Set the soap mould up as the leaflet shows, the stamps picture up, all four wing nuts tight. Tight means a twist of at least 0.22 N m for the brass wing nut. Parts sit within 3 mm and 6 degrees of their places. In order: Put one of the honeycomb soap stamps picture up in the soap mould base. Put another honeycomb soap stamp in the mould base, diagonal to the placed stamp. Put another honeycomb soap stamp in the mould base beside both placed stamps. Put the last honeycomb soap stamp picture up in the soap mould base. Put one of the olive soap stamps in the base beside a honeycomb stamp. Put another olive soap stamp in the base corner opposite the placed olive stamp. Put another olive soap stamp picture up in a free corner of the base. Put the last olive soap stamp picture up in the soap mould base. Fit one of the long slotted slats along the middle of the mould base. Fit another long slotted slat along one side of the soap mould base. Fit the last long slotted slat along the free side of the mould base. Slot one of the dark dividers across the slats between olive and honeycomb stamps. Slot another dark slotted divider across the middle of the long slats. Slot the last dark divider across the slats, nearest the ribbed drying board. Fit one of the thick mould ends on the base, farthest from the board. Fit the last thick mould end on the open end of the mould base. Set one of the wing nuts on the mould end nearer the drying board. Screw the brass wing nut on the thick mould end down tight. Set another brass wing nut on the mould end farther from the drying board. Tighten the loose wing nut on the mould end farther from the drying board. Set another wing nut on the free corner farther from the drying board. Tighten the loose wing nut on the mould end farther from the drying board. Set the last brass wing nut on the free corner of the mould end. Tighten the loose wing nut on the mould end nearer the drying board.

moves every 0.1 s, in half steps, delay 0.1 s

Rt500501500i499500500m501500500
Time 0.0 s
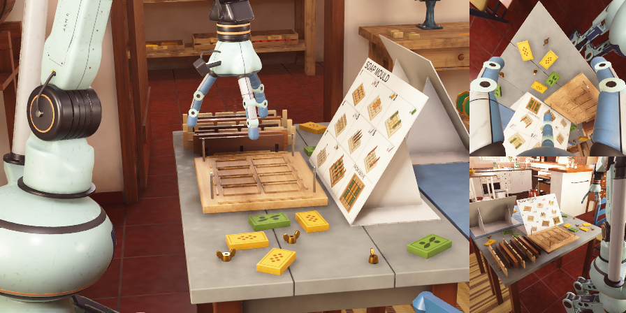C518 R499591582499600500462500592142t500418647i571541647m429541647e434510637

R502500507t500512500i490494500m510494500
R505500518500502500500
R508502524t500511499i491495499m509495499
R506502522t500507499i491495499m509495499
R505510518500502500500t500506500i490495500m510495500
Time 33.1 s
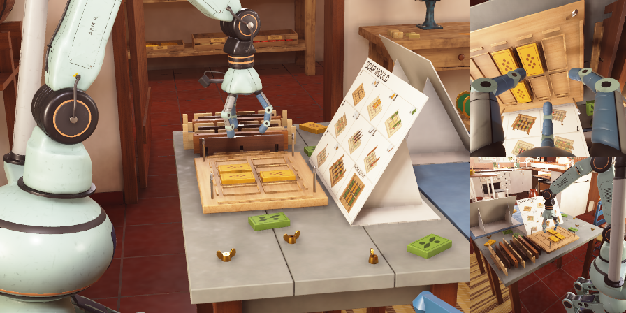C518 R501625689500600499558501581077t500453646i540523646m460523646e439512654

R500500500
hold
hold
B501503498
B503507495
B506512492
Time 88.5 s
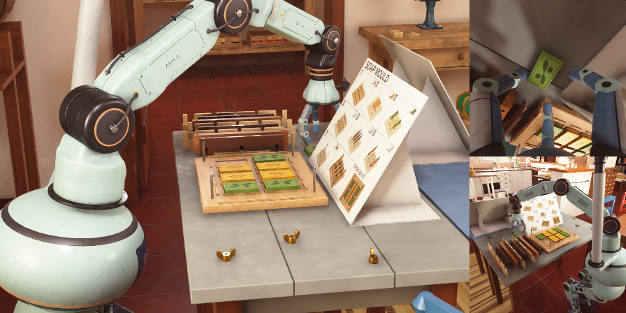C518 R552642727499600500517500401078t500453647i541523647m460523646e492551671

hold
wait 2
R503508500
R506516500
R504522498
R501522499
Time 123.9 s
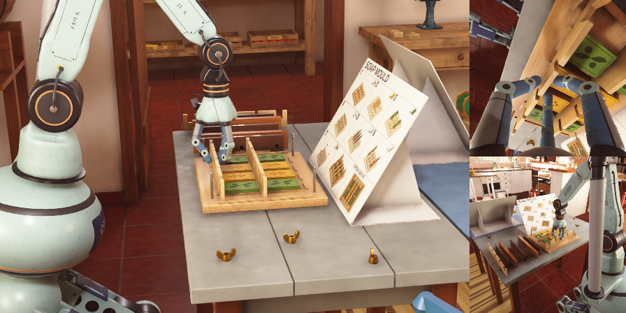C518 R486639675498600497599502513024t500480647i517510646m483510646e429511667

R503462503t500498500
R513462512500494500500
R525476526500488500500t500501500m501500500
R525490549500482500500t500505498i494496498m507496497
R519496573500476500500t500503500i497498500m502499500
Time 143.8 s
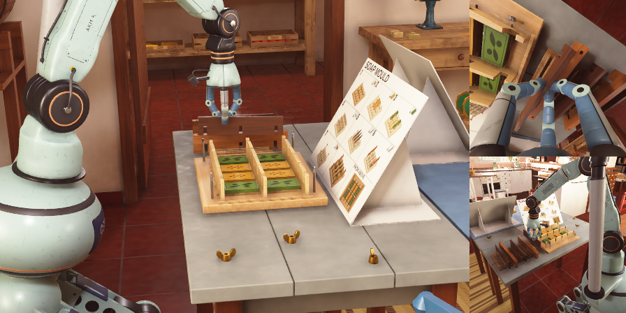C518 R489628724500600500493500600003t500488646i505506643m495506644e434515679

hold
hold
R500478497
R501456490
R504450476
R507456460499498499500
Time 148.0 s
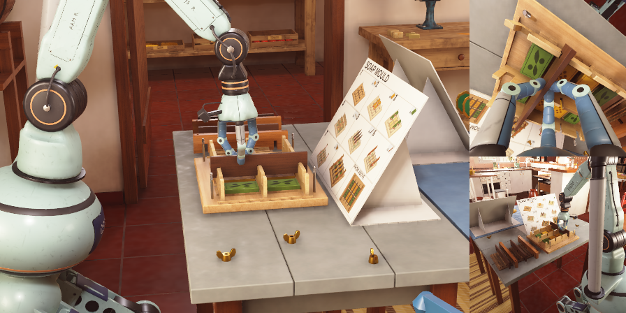C518 R499633656504600496487504599003t500488646i505506643m495506644e432512664

R500510500
R500510500
R500510500
R500510500
R500510500
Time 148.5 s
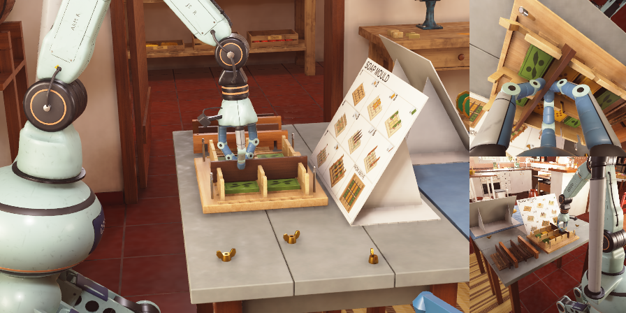C518 R499636656504600496487504599003t500488646i505506643m495506644e434513663

R500510500
R500510500
R500510500
R500508500
R499506499
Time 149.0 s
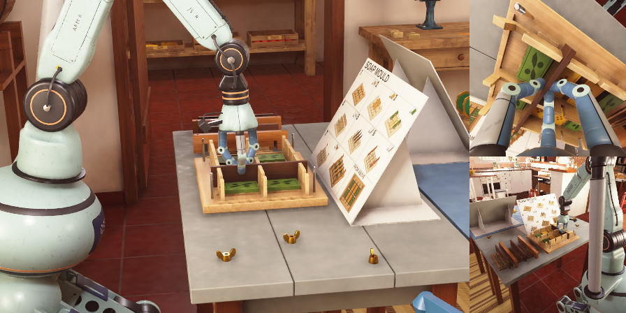C518 R499639656504600496487504599003t500488646i505506643m495506644e436514663

R499504499
hold
R500502500
hold
Rt500511495i490493494m510492493
Rt500501500i499499500m501499500
Rt500498500i502501500m498501500
Rt500496500i503502500m497502500
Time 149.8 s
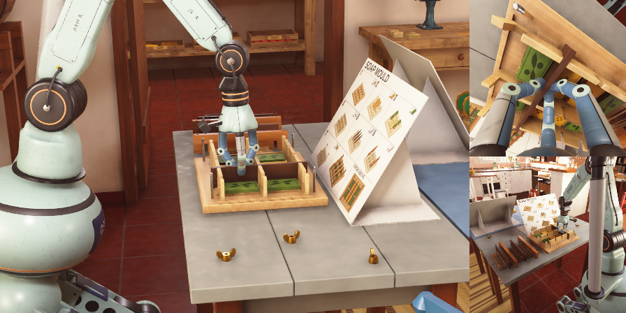C518 R499639656504600496487504599004t500487646i506506644m494506644e436514663

Rt500495499i505502500m494503500
R500500500t500494500i508502502m492503501
Rt500497500i508502502m492502502
Ri506501502
hold
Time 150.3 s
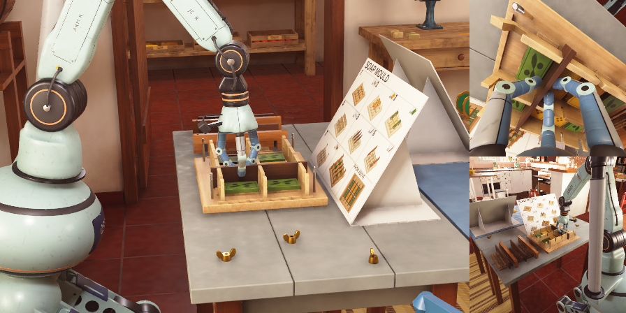C518 R499640656504600496487504599019t500480646i513509645m486510645e436514663

Ri502500501
hold
Rm499500500
hold
R500492500t500498500i502502500m497501500
R500478500
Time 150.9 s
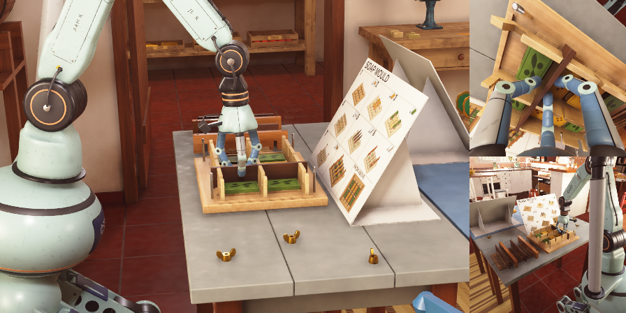C518 R499639656504600496487504599023t500480646i517509646m483510646e436514663

R497470511
R495474531
R492482558t500501499i498498499m502499499
R488488588501500501500t500508497i490494495m510494496
R484490609t500501500i498498499m502499499
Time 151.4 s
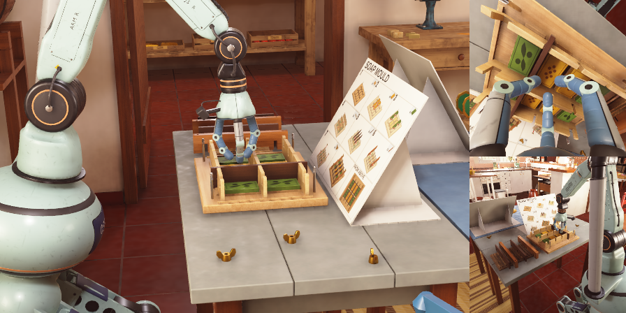C518 R498633665504600496487505599025t500479646i518510646m482511646e431512665

R482494624503502503500t500507498i491494496m509495496
R481496633503504503500t500498502i504502503m497502503
R481500636503504503500t500502499i497498499m504498499
R481500633504502504500t500497502i505503503m495502503
R481500636506502503500
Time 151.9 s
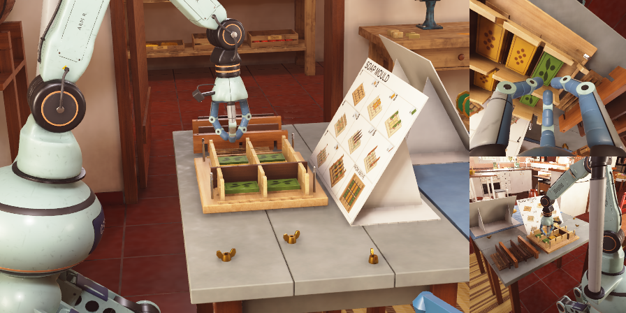C518 R494632696503600496489504599015t500483645i513507645m487508645e431513671

R481502633506502503500m496502502
R482504632504502504500
R483504625
R485506615504502501500
R486508599504502501500
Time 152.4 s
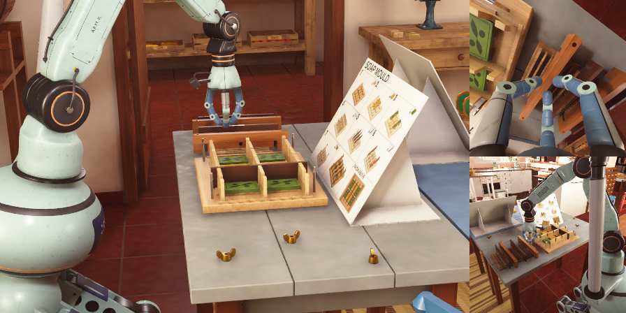C518 R489632734501600498491502600021t500481647i516509646m484509646e437518685

R488508580
R493510557
R495514534
R498512517
R500508506
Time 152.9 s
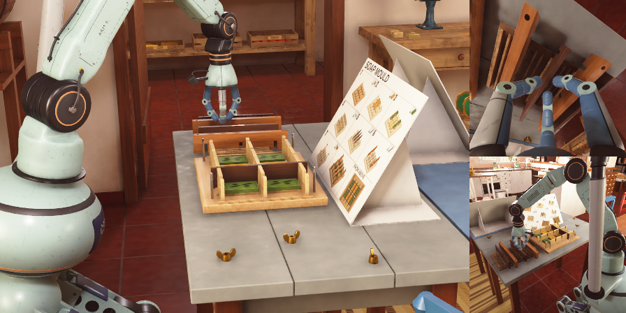C518 R487635751500600499492501600021t500481647i516509646m484509646e441523695

hold
hold
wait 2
R501504501
R501510501500502500500
R501516501
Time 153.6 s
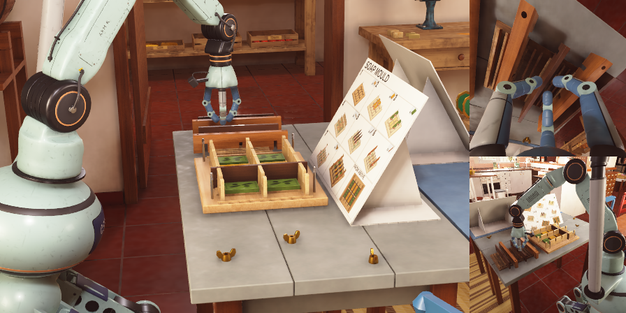C518 R487636751500600500492500600021t500481647i516509646m484509646e441524696

R500518500
R500518500
R500518500i499500500m501500500
R500514500t500505498i494497497m506497497
R500510500t500504500i497499500m503498500
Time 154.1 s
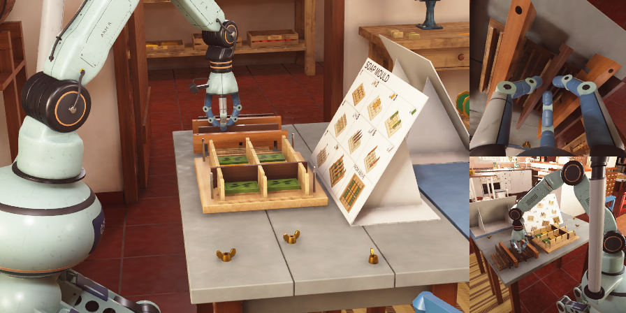C518 R487641751500600500493500600021t500481647i516509646m484509646e443526697

R500506500t500505498i494496497m506496497
R500504500t500502501i499499502m501499502
Rt500498501i498499501m502499501
R500502500i503502502
Rt500504498i497498498m504498498
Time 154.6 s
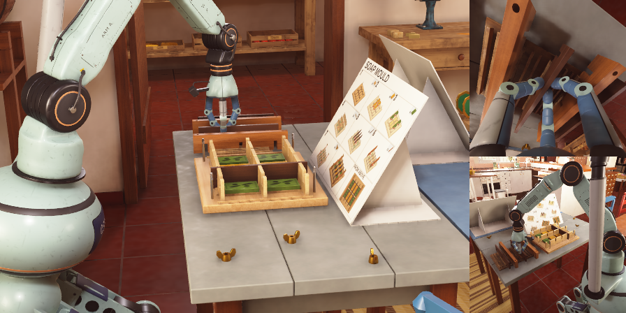C518 R487642751500600500493500600012t500485647i511507646m488507646e443526698

Rt500513494i487492492m513492492
Rt500520490i478487485m521487485
Rt500520489i479487485m520487484
Ri483488487m517487487
Ri482488486m518488486
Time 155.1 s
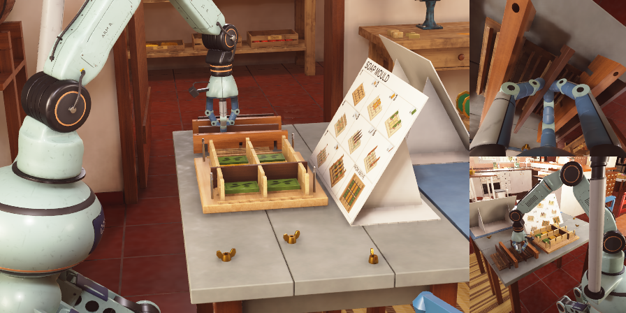C518 R487643751500600500493500600003t500487646i506505644m494505644e444526698

R500496500
R500492500
R500484500
R500476500
R500468500
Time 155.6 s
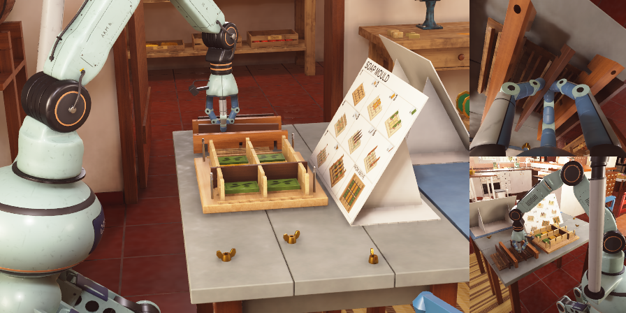C518 R487641751500600500493500600003t500487646i506506643m495506644e443526697

R500460500
R500458500
R500460500
R500468500
R500480500
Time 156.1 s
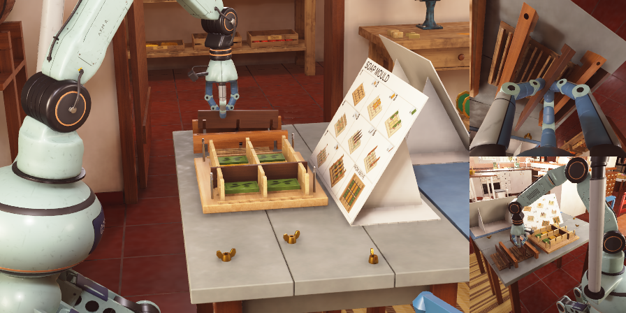C518 R487631751500600500493500600003t500487646i506506643m495506644e440522694

R500490500
hold
hold
hold
R500482497
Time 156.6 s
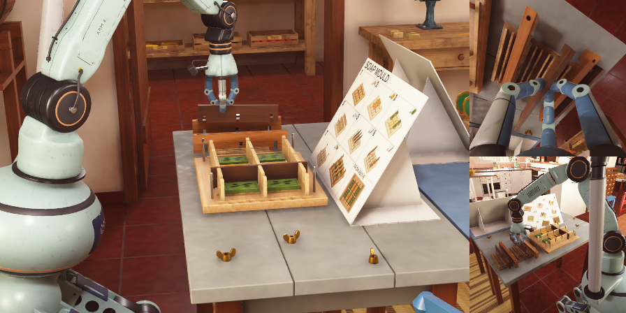C518 R487628751500600500493500600003t500487646i506506643m495506644e439521693

R501462490
R504452476500498500500
R506454459
R510462440
R509470423499498499500
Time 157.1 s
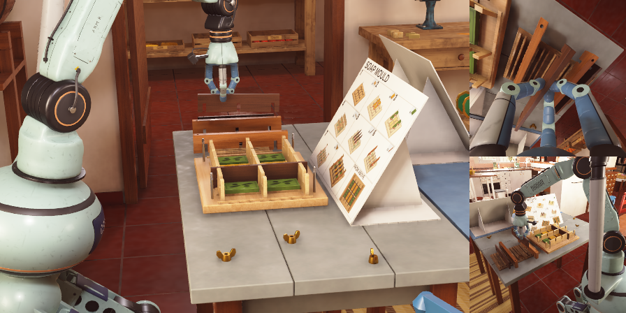C518 R488618745500600500492500600003t500487646i506506643m495506644e436518688

R513476405497498497500
R516482391497498497500
R517488384497498497500
R518494379496498499500
R518500376496498499500
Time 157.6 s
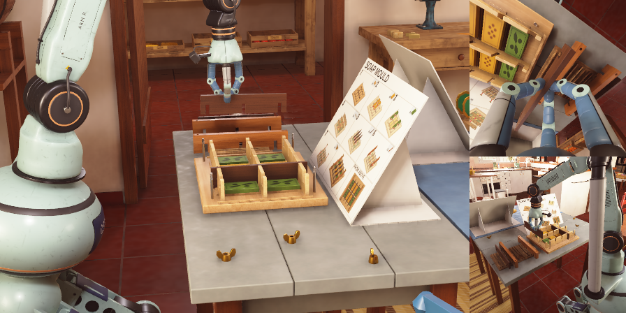C518 R492613716502600499490501599003t500487646i506506643m495506644e427511674

R517504378496498496500
R515508377496498496500
R517512384496498499500
R516520399496498499500
R512526418
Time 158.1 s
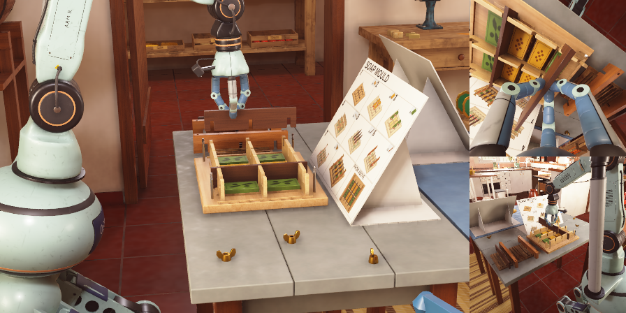C518 R496615684503600497488503599003t500487646i505506643m495506644e421509666

R508534439
R507536457497500497500
R505534477
R501526490
R500514497
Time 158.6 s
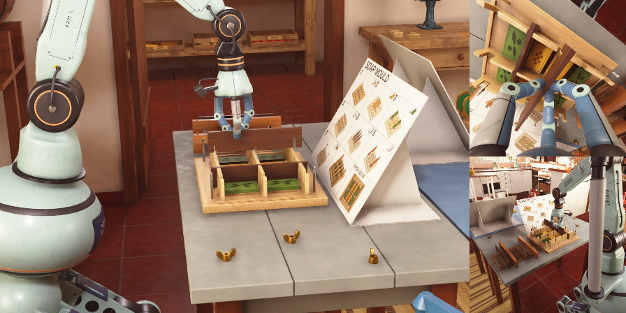C518 R497624672505600496488504599003t500487646i505506643m495506644e424510666

hold
hold
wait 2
R500502500
R500508500
R500510500
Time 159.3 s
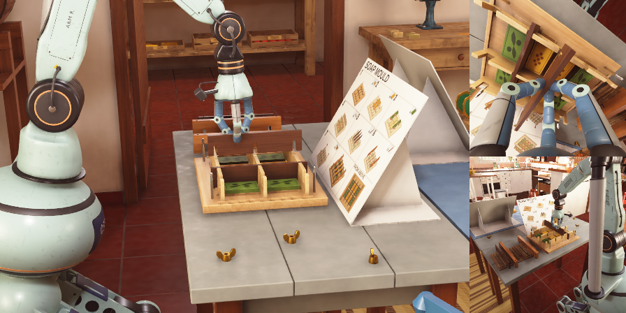C518 R497625671505600496488505599003t500487646i505506643m495506644e425510666

R501510501
R500510500
R500510500
R500510500
R500510500
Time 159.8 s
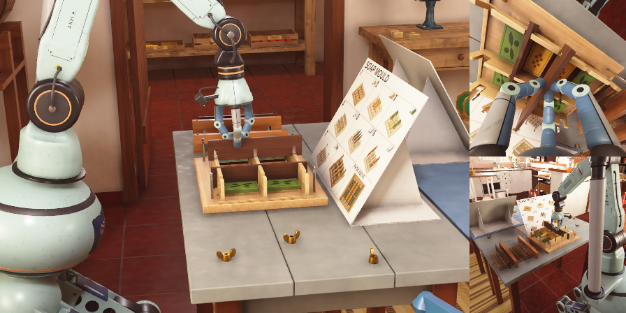C518 R497628671505600496488505599003t500487646i505506643m495506644e427511666

R500510500
R500510500
R500510500
R500510500
R500510500
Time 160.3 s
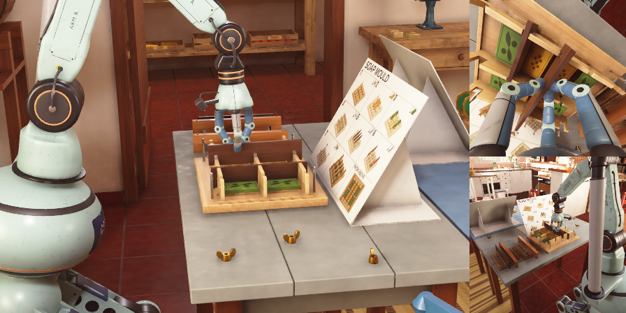C518 R497631671505600496488505599003t500487646i505506643m495506644e429511666

R500510500
R500510500
R500510500
R500510500
R500510500
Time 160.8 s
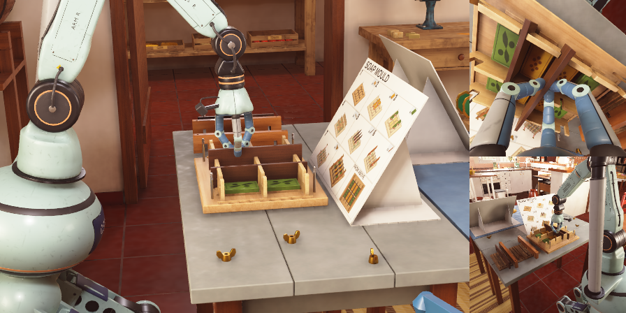C518 R497634672505600496488505599003t500487646i505506643m495506644e431512667

R500510500
R500510500
R500510500
R500510500
R500510500
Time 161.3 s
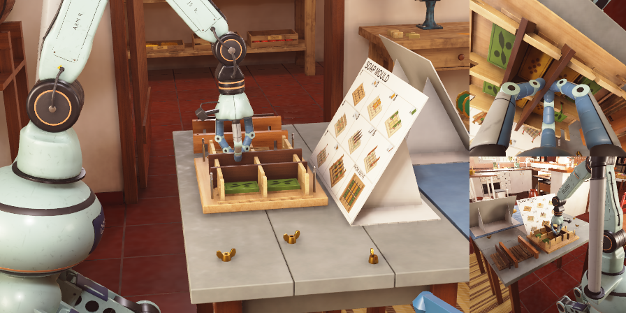C518 R497637672505600496488505599003t500487646i505506643m495506644e433513667

R500510500
R500510500
R500510500
R500506500
hold
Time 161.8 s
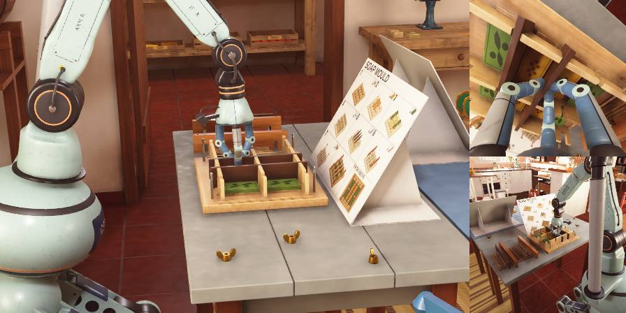C518 R497639672505600496488505599003t500487645i505506643m495506644e435514667

hold
Rt500510496i491493494m509493494
Rt500499500i499500500m501500500
Rt500498500i502501500m498501500
Rt500496500i503502500m497502500
Rt500496499i503502499m497502499
Ri503501500
Rt500499500i503501500m497501500
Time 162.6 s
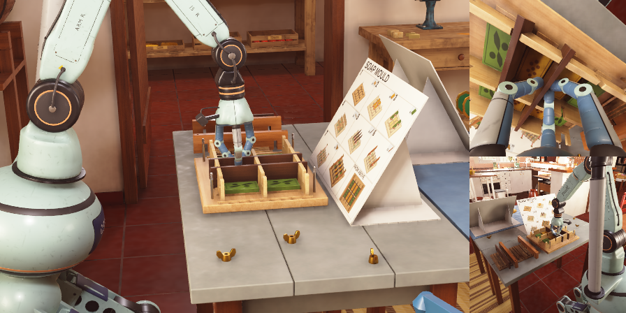C518 R497640672505600496488505599010t500483646i508508644m492508644e435514667

Rt500499501i505501502m495501502
Ri506502502m494501502
Rm494501502
Rt500499500i504501501
Ri502500501m497501501
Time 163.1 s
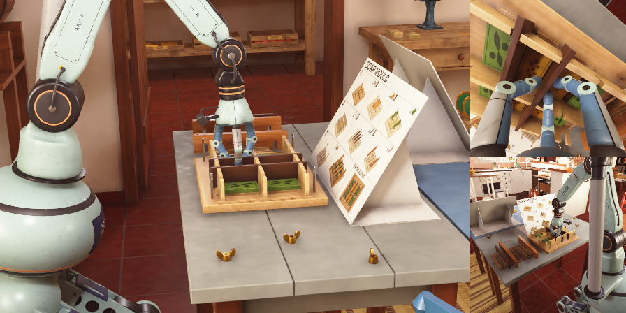C518 R497640672505600496488505599019t500481646i515510645m486509645e435514667

Ri502500501
R500492500t500498501i503501501m497502501
R500476500t500498500
R497468511
R494474533t500499500m499500500
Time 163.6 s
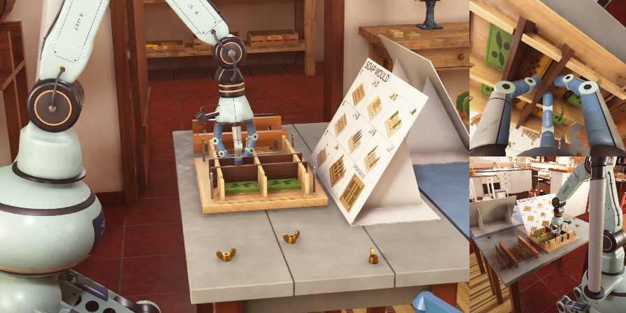C518 R497637672505600496488505599026t500479647i518510646m482511646e433513667

R493482562t500503499i497498499m503498499
R490488589500500503500t500508497i490494495m510494495
R486492611t500503499i496498498m504498498
R483496622503502503500t500507497i490495495m510494495
R484496631t500499501i501501501m499500501
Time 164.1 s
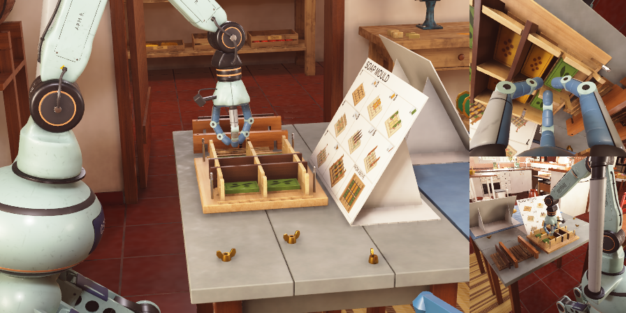C518 R495632690504600495488505599014t500484644i513507644m487507644e431512670

R484498631506502503500t500504499i495497498m505497498
R482500632504502504500t500495503i506503504m494503504
R484500631504502504500t500496502i506503503m494504503
R484500633
R484502633504502501500
